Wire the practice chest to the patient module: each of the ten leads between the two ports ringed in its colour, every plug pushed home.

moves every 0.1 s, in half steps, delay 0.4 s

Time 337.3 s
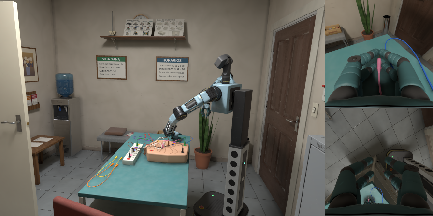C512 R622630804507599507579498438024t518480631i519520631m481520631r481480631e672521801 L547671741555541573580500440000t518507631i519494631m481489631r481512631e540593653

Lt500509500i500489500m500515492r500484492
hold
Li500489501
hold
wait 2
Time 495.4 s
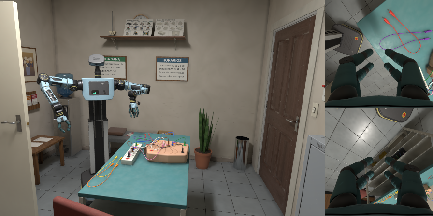C512 R290648696531595497577476559024t518480631i519520631m481520631r481480631e231539727 L435625756510600500571493430024t519520631i519480631m481480631r481521632e457565827

L505502504503520500500
L502500503
hold
hold
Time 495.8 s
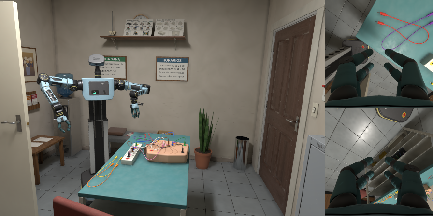C512 R290648696531595497577476559024t518480631i519520631m481520631r481480631e231539727 L438626757509600504546499411024t519520631i519480631m481480631r481521632e457565828

hold
hold
L498498501
L497498500
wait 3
B500501501
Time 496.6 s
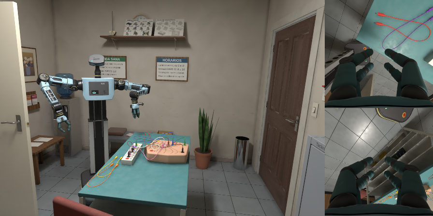C512 R290648696531595497577476559024t518480631i519520631m481520631r481480631e231539727 L439627757509600504540500408024t519520631i519480631m481480631r481521632e457565828

B501505511
L500500503 B504513527
B506522545
B506528556
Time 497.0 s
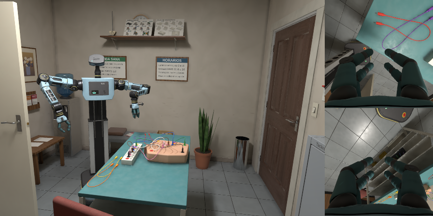C512 R290648696531595497577476559024t518480631i519520631m481520631r481480631e231539727 L439626757509600504540500408024t519520631i519480631m481480631r481521632e457565827

B506529559
B506526554
B505520541
B503511522
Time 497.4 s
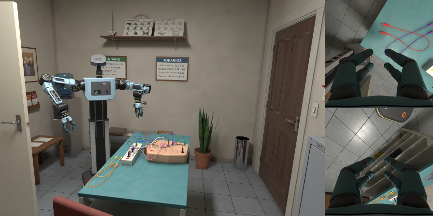C512 R307648693532595500571476566024t518480631i519520631m481520631r481480631e242539721 L449626768509599505548500412024t519520631i519480631m481480631r481521632e460565837

B501501508
B501493505
B502486511
B504480518
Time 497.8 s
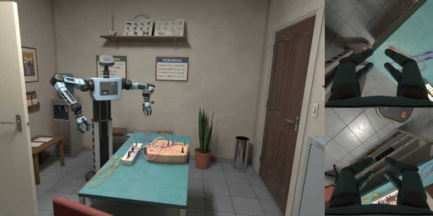C512 R336648695531595504561477576024t518480631i519520631m481520631r481480631e268539711 L466627789507600506560500420024t519520631i519480631m481480631r481521632e466565860

B505474524
B506468530
B507463535
B509457540
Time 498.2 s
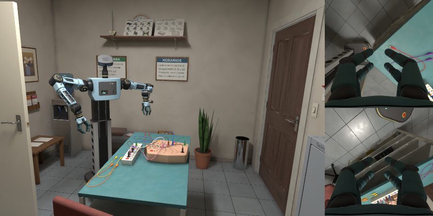C512 R335648691531595505559476577024t518480631i519520631m481520631r481480631e270539707 L463626789508600506562500422024t519520631i519480631m481480631r481521632e463565862

B510452544
B511448549
B512444553
B514440557
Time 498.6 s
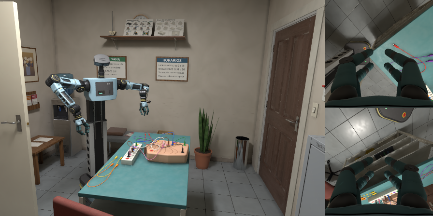C512 R338648680530595508551477583024t518480631i519520631m481520631r481480631e271539691 L456627789507600507570500428024t519520631i519480631m481480631r481521632e450565862

B514437559
B515434562
B515432564
B516431565
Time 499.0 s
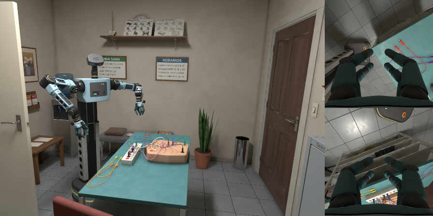C512 R343648662529595513538477589024t518480631i519520631m481520631r481480631e275539664 L443626788506600508579500439024t519520631i519480631m481480631r481521632e428565859

B516431565
B516430565
B516431565
B516432565
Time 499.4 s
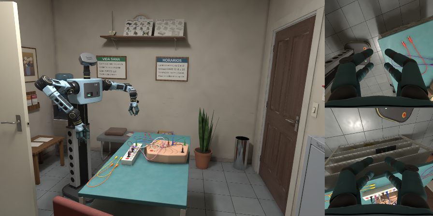C512 R353648641526595518521476595024t518480631i519520631m481520631r481480631e286539631 L428626783505600509589500455024t519520631i519480631m481480631r481521632e401565851

B515433563
B514435561
B514439558
B513442555
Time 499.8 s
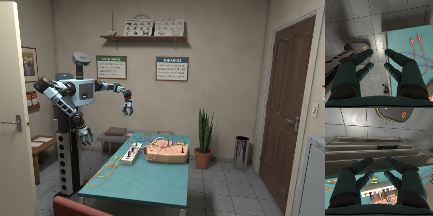C512 R368648622522595523502476597024t518480631i519520631m481520631r481480631e304539599 L414626776503600510596500473024t519520631i519480631m481480631r481521632e374565836

B512445551
B511450547
B510455542
B508460538
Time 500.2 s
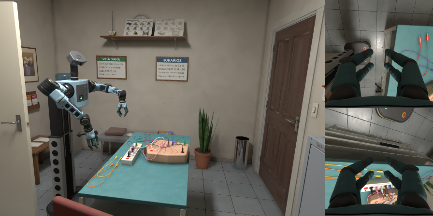C512 R385648607518595526485476596024t518480631i519520631m481520631r481480631e326539573 L403626767501599510600500491024t519520631i519480631m481480631r481521632e352565819

B506465533
B505471527
B504477521
B503483515
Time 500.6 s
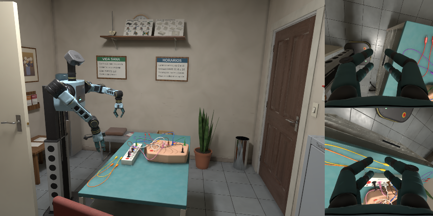C512 R400648598514595528472476593024t518480631i519520631m481520631r481480631e347539556 L396626758500599510600500505024t519520631i519480631m481480631r481521632e337565803

B502490510
hold
hold
hold
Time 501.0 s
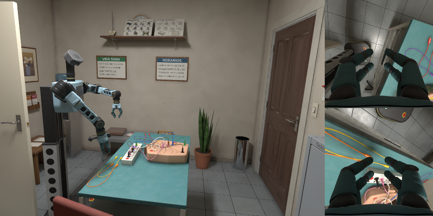C512 R408648593512595529465476591024t518480631i519520631m481520631r481480631e360539547 L392626753499599510599500512024t519520631i519480631m481480631r481521632e330565792

hold
hold
hold
R499500496504508502500
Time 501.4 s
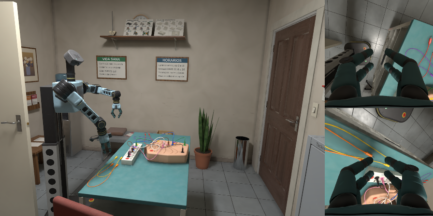C512 R409648593511595529464476590024t518480631i519520631m481520631r481480631e363539545 L391626753499599510599500513024t519520631i519480631m481480631r481521632e328565790

R500498493508520504500
R499498488514532509500
R499498486520542510500
R499500486526554515500
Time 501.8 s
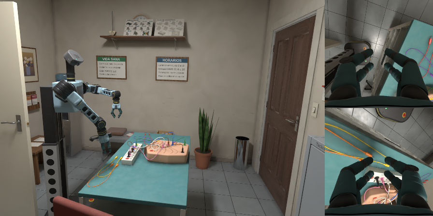C512 R409648593511595529464476590024t518480631i519520631m481520631r481480631e363539545 L391626753499600510599500513024t519520631i519480631m481480631r481521632e328565790

R501502484530562520500
R502506486532566526500
R503508488533566528500
R504510492536566531500
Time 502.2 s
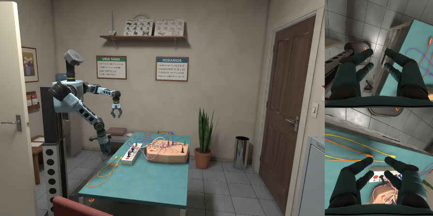C512 R409648592513592536484466593024t518480631i519520631m481520631r481480631e359541543 L391626753499600510599500513024t519520631i519480631m481480631r481521632e328565790

R505510494537566533500
R505510494538564534500
R505512494537562537500
R506512495537560540500
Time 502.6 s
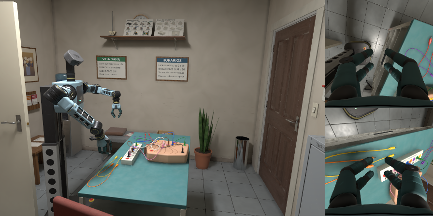C512 R410649590516587546522451584024t518480631i519520631m481520631r481480631e353546540 L391626753499600510599500513024t519520631i519480631m481480631r481521632e328565790

R506514495538558541500
R509514496539556543500
R511516494539554546500
R511518494540552547500
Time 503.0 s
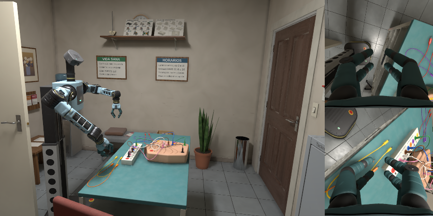C512 R412651589520577560567444550024t518480631i519520631m481520631r481480631e350552539 L391626753499600510599500513024t519520631i519480631m481480631r481521632e328565790

R509520496539550549500
R509520496536544545500
R508522497534538542500
R507522500528530534500
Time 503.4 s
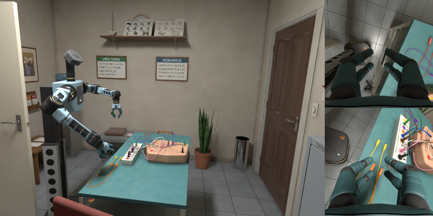C512 R414653588522567571591460510024t518480631i519520631m481520631r481480631e348562539 L391626753499600510599500513024t519520631i519480631m481480631r481521632e328565790

R507524502522524529500
R504526505513514518500
R502528506
R501520504
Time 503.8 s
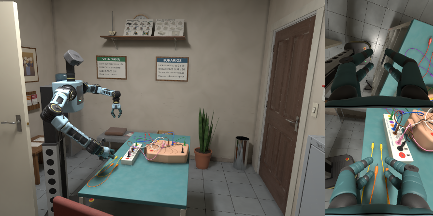C512 R416657587524558578597485481024t518480631i519520631m481520631r481480631e346573541 L391626753499600510599500513024t519520631i519480631m481480631r481521632e328565790

hold
hold
hold
R496514508504500499500
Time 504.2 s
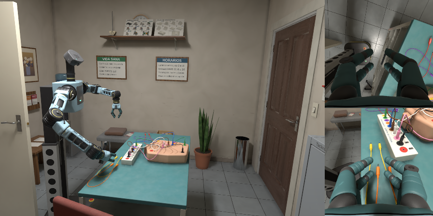C512 R417662588525552581595500470024t518480631i519520631m481520631r481480631e346581543 L391626753499600510599500513024t519520631i519480631m481480631r481521632e328565790

R495528514510500497500
R496540515514500495500
R497540512515502494500
R497534510512502496500
R499524506508500497500
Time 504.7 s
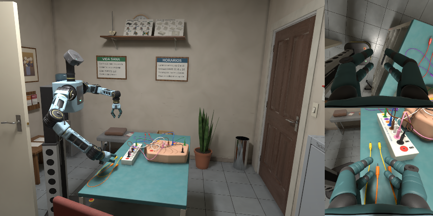C512 R417663588526553581595500470024t518480631i519520631m481520631r481480631e346583544 L391626753499600510599500513024t519520631i519480631m481480631r481521632e328565790

R500514503
R498504501
hold
hold
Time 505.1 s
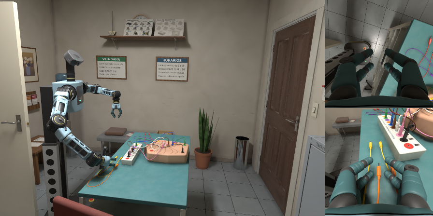C512 R417670591527544586595500469024t518480631i519520631m481520631r481480631e347593550 L391626753499600510599500513024t519520631i519480631m481480631r481521632e328565790

hold
Rt500505500i500495500m500494500r500505500
hold
Rt500505500i500495500
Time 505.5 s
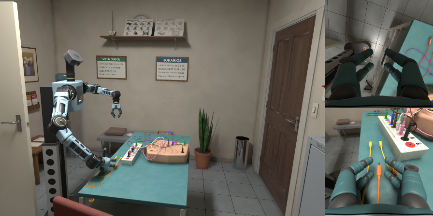C512 R417671591527542586595500470024t518480631i519520631m481520631r481481631e348595552 L391626753499600510599500513024t519520631i519480631m481480631r481521632e328565790

Rt500505500i500495500m500494500r500505500
R497500500t500505500i500495500m500494499r500505500
Rt500505500i500495500m500493499r500505500
Rt500505500i500495500m500493499r500506500
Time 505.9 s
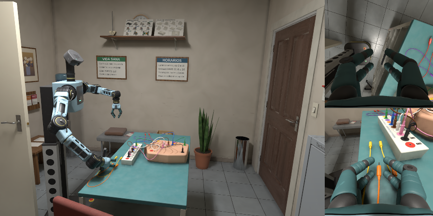C512 R417671591527542586595500470016t518484631i519517631m481517632r481483631e348595552 L391626753499600510599500513024t519520631i519480631m481480631r481521632e328565790

Rt500505500i500495500m500499500r500501500
Rt500505500i500495500r500501499
Ri500495500
Rt500507496i500488494m500484493r500516493
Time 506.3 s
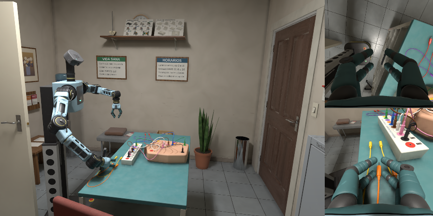C512 R417671591527543586595500470005t518490631i519511631m481512631r481487632e347594551 L391626753499600510599500513024t519520631i519480631m481480631r481521632e328565790

Rt500518488i500471481m500468481r500533481
Rt500514491i500478486m500474486r500527486
Rt500506496i500489493m500484493r500516493
Rt500499500i500499499m500494498r500506498
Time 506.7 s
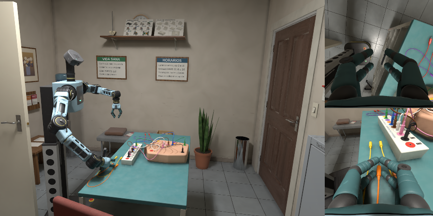C512 R417671591527543586595500470000t518494631i519508632m481512632r481487631e347594551 L391626753499600510599500513024t519520631i519480631m481480631r481521632e328565790

Rt500499500i500500499m500494498
Rt500499500
hold
Rt500488501i500511501m500486493r500515493
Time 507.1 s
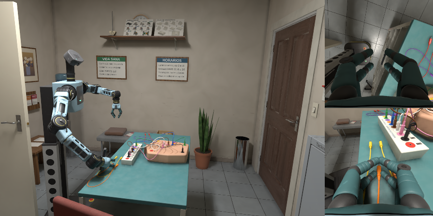C512 R417671591527543586595500470000t518495629i519506630m481511631r481489631e347594551 L391626753499600510599500513024t519520631i519480631m481480631r481521632e328565790

Rt500489501
hold
Ri500504500m500486493
hold
hold
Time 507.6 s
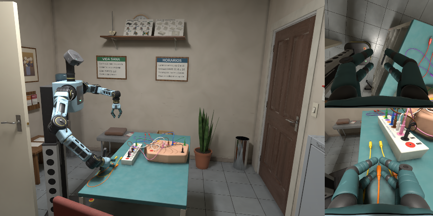C512 R417671591527543586595500470006t518488630i519511630m481511631r481489631e347594551 L391626753499600510599500513024t519520631i519480631m481480631r481521632e328565790

Rt500501500
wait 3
R499482498
R502462499500502500500
R517436502498504501500
R531418504495510504500
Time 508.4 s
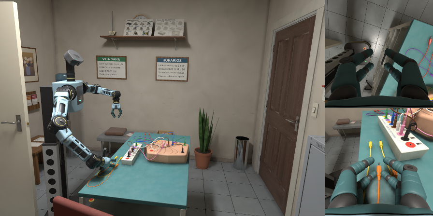C512 R417671591527543586595500470018t518483631i519517631m481511631r481489631e347594551 L391626753499600510599500513024t519520631i519480631m481480631r481521632e328565790

R547398500490520507500
R554386492488532511500
R537380480487538512500
R514386475487540512500
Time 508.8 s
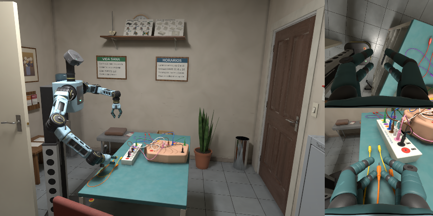C512 R419664591529544585595500468018t518483631i519517631m481511631r481489631e346590548 L391626753499600510599500513024t519520631i519480631m481480631r481521632e328565790

R492390469485542514500e536284501
R479386456482552513500
R472374436481562512500
R465368429481570512500
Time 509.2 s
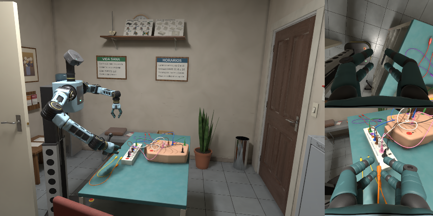C512 R427644588541552575587503450018t518483631i519517631m481511631r481489631e347570540 L391626753499600510599500513024t519520631i519480631m481480631r481521632e328565790

R466366431483574508500
R474364435484576505500
R485364439486576501500
R497364442488578497500
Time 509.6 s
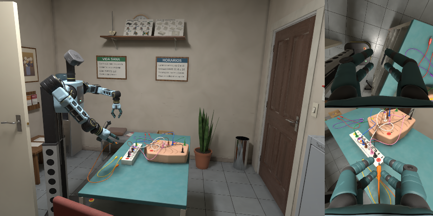C512 R425624580557563552566502425018t518483631i519517631m481511631r481489631e348533542 L391627753499600510599500513024t519520631i519480631m481480631r481521632e328565790

R511362447488578491500e400534503
R520360450488578487500e434574472
R529358451487576482500e486574458
R534356452486576478500
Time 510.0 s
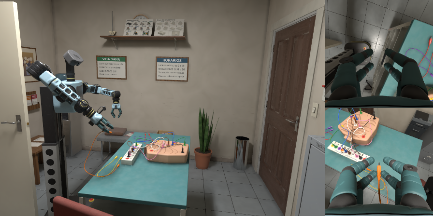C512 R421600567571569514525495403018t518483631i519517631m481511631r481489631e326514551 L391626753499600510599500513024t519520631i519480631m481480631r481521632e328565790

R541356455485574474500
R547356455484570469500e606536461
R551364455485564466500e628564457
R550380450485556466500e629572466
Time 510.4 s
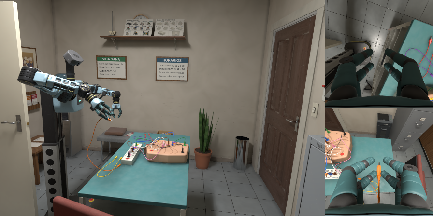C512 R424576558573564475477487403018t518483631i519517631m481511631r481489631e313522549 L391626753499600510599500513024t519520631i519480631m481480631r481521632e328565790

R550398443486550468500e621554485
R556410428486548468500e596502508
R568416417485548466500e583460528
R580424413485542466500e585460534
